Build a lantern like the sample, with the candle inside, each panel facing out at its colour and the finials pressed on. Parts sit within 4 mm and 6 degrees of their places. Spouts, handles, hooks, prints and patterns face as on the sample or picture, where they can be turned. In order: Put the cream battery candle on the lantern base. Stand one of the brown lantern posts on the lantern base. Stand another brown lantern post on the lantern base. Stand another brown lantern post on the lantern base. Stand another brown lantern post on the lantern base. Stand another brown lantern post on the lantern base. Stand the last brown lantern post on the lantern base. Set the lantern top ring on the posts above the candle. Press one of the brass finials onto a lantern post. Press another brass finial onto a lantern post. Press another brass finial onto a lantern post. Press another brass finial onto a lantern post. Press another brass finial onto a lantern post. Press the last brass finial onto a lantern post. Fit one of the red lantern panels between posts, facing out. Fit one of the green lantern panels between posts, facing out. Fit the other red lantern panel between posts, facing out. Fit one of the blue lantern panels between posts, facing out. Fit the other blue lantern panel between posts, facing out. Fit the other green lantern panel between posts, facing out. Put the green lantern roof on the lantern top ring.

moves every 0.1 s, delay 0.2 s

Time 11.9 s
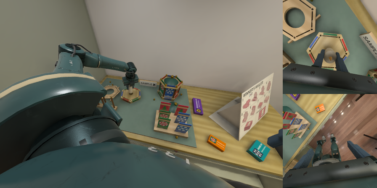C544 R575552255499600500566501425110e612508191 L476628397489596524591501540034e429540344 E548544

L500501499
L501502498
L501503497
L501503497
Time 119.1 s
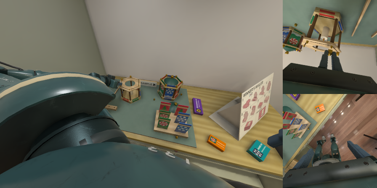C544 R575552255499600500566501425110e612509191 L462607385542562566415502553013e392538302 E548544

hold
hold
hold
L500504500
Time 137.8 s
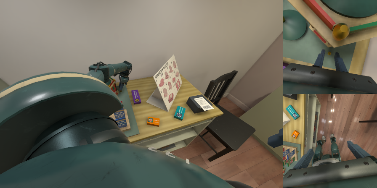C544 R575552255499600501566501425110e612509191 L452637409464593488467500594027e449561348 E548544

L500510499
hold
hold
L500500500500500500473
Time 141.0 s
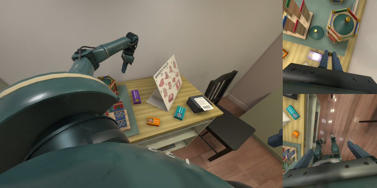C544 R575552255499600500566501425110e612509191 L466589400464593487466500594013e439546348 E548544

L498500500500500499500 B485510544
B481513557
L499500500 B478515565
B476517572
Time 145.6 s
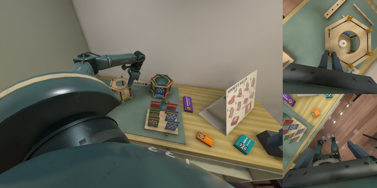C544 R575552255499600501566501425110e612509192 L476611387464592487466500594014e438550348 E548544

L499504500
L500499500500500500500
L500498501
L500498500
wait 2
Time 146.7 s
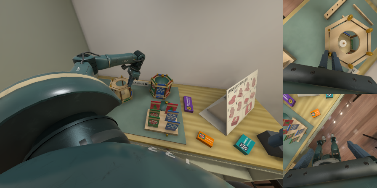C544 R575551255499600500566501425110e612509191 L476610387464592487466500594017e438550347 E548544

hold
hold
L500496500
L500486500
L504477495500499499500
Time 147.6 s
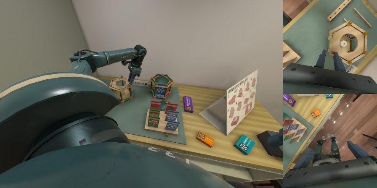C544 R575552255499600500566501425110e612509191 L479600382467593487463500593025e436548347 E548544

L537504452506482488500
L537506453507481488500
L538506452507481489500
L539505453508481489500e505501502
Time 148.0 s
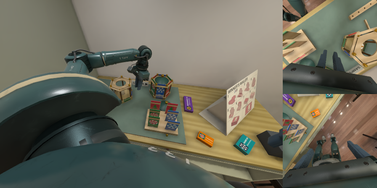C544 R575552255499600500566501425110e612509191 L494599362483598490443499582020e433547345 E548544

L538506453509481490500
L537506453509481491500
L537506453510481492500
L537505454510481492500
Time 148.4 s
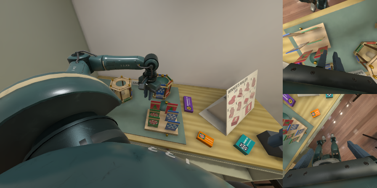C544 R575552255499600500566501425110e612509191 L510602342499600500423499563020e434548346 E548544

L536505454511481493500
L534508454511481494500
L533514455511481495500e574524496
L529524460510483496500e571514491
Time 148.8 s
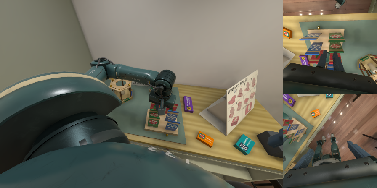C544 R575552255499600500566501425110e612509191 L525604323507598518409499541020e452557350 E548544

L522534470508488497500e555506490
L514538481505493498500e535504491
L506532491e517503494
L502521497e504502498
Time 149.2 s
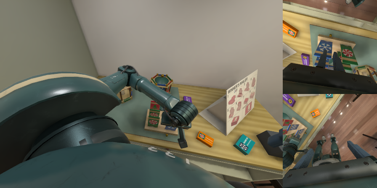C544 R575552255499600500566501425110e612509191 L535616308507594533402500521020e480564347 E548544

L500510500
hold
hold
hold
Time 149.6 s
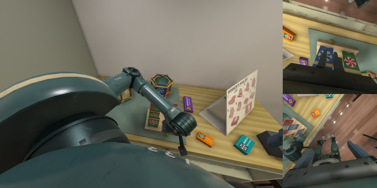C544 R575552255499600500566501425110e612509191 L536623307507594534402500519020e485565345 E548544

L500508501500500501500
L499516503500500502500
L499523503
L500526501
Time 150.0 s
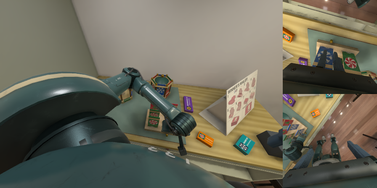C544 R575552255499600500566501425110e612509191 L536625307506594534402499519020e485565345 E548544

L500524500
L500518500
L500510500
hold
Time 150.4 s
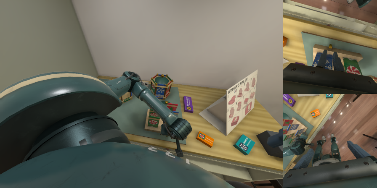C544 R575552255499600500566501425110e612509191 L536635308505594534402499519020e484570344 E548544

hold
hold
L500508500
L500517500
L500519499
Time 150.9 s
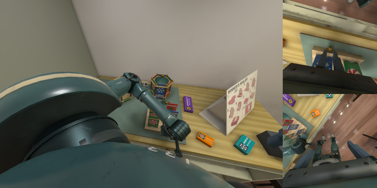C544 R575552255499600500566501425110e612509191 L536637308505594533402499519020e484571343 E548544

L500515499
L500507500
hold
L500500500
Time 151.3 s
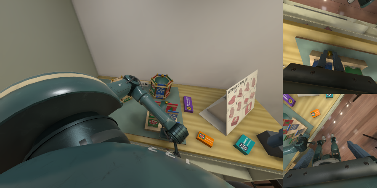C544 R575552255499600500566501425110e612509191 L536644308505594533402499519020e484574342 E548544

L500500500500500500480
hold
hold
hold
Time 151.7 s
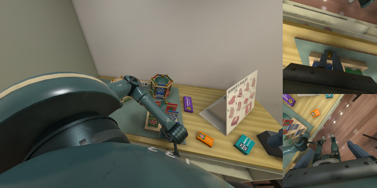C544 R575552255499600500566501425110e612509191 L536644308505594534402499519014e483574342 E548544

hold
hold
L500489500
L500475500e501487507
L500458501e502480509
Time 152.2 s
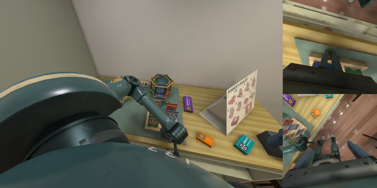C544 R575552255499600500566501425110e612509191 L536644308505594533402499519013e484574342 E548544

L500446501500500500500e502476510
L499440501e502473510
L498438502e505463511
L498439503500501500500e506449511
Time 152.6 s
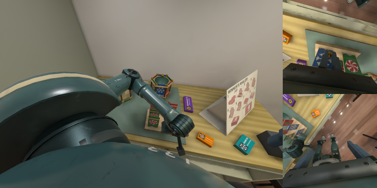C544 R575552255499600500566501425110e612509191 L536625308506594533402499519013e484567345 E548544

L498438504500503500500e502439510
L497438506500507500500e493441508
L495440509500511501500e482453506
L492442514500516501500e469466506
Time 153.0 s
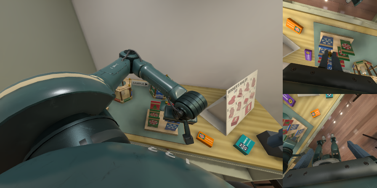C544 R575552255499600500566501425110e612509191 L535599310507594534403500523013e485547349 E548544

L488447520500519500500e457477505
L480468531500519500500e440491504
L472492541500519500500e424508500
L466511545501519500500e418517491
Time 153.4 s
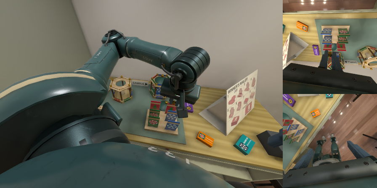C544 R575552255499600501566501425110e612509191 L531575316515594530411500545013e473531352 E548544

L462520544501520500500e416521481
L459522542501520501500e418517471
L456519541501520501500
L454516539501520501500
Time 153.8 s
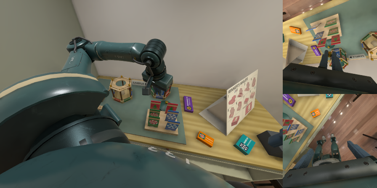C544 R575551255499600501566501425110e612509191 L517580334523594524427500568013e439536348 E548544

L452515537501520501500
L451513535501521501500
L450512535501521501500
L450511534500520501500e476500470
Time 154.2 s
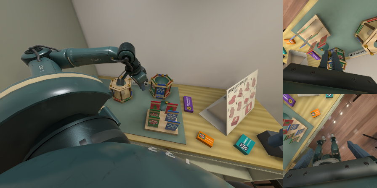C544 R575551255499600500566501425110e612509191 L498587349529594517450500586013e411539331 E548544

L450511533500520501500e483502476
L450512533500520501500e489502483
L451514531500518501500e494501491
L456520529501513501500e497501496
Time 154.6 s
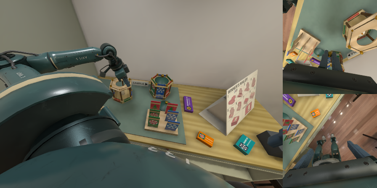C544 R575552255499600501566501425110e612509191 L477592364533594507477500597013e399539317 E548544

L462525526501508501500e499501499
L477526515
L491522506
L498513501
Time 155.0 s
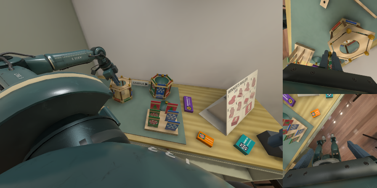C544 R575551255499600500566501425110e612508191 L460601375533594502493500600013e398539314 E548544

hold
hold
hold
hold
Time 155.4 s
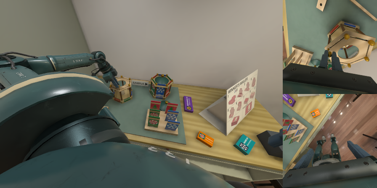C544 R575551255499600500566501425110e612508191 L459605376533594503493500600013e398539315 E548544

hold
L502497498499501499500
L503495497499501498500
L502500497499500498500
L501507498
hold
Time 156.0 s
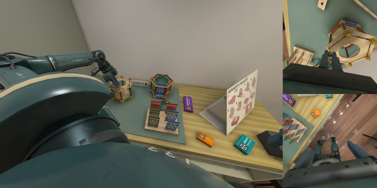C544 R575551255499600500566501425110e612509191 L459604375535594501494501600013e398539315 E548544

L501502500
hold
hold
L500503500
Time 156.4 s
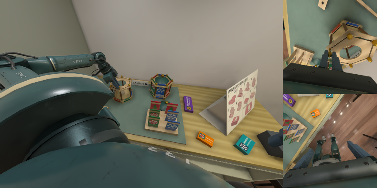C544 R575551255499600500566501425110e612508191 L460606375535594501493501600013e398539315 E548544

L500506500501500500500
L500508499
L500507499
L500505500
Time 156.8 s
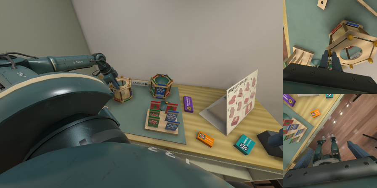C544 R575551255499600500566501425110e612508191 L460608375535594502493501600013e398539315 E548544

hold
hold
hold
L500503500
L499507500500500501500
